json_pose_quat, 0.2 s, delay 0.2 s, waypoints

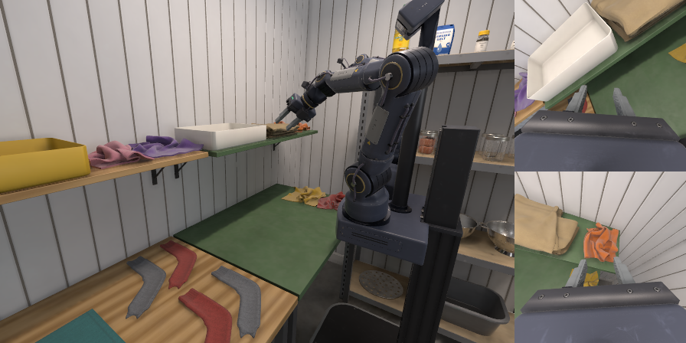R 427 -375 652, 81 -2 -59, 21 -92 32, 49. L 400 160 509, 76 0 -65, -42 -76 -49, 49. Base. Camera -89 1035 585, 56 -79 -27, -82 -58 1
{"right": {"position": [0.427, -0.375, 0.652], "rotation": [0.098, 0.876, 0.168, 0.442], "gripper": 0.049}, "left": {"position": [0.400, 0.160, 0.509], "rotation": [0.144, -0.852, 0.312, -0.396], "gripper": 0.049}, "base": [0.000, 0.000, 0.000]}

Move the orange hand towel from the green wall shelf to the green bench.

{"right": {"position": [0.454, -0.392, 0.645], "rotation": [0.067, 0.899, 0.099, 0.422]}}
